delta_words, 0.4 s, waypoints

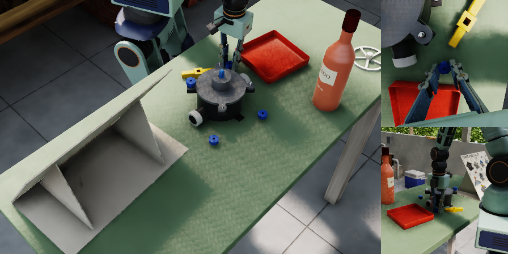R 118 960 1068, 0 100 0, -82 0 57, 26. Camera 992, 0 77 64, 100 0 0

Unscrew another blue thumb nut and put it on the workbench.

R down 8 tipaway 0 open 12
